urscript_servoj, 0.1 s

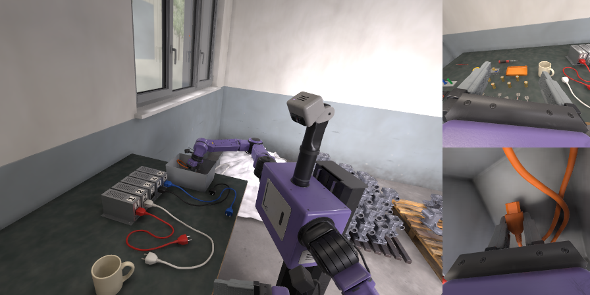R joints 95 106 86 117 62 89 27, 416 -491 32, 29 4 -96, -64 -74 -22, 29. L joints 144 119 75 131 84 59 -37, 448 390 320, 92 -36 -16, -39 -87 -30, 94. Torso joints 663. Base. Camera 521 595 705, -23 -89 -39, -97 20 10
servoj([1.6647, 1.8422, 1.5027, 2.0348, 1.0793, 1.5556, 0.4736]) # right
rq_move(177) # right
servoj([2.5127, 2.0716, 1.3110, 2.2912, 1.4625, 1.0257, -0.6436]) # left
rq_move(0) # left
set_torso([0.663])
set_base([0.000, 0.000, 0.0000])

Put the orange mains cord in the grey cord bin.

servoj([1.6656, 1.8462, 1.5049, 2.0378, 1.0796, 1.5590, 0.4705]) # right
rq_move(125) # right
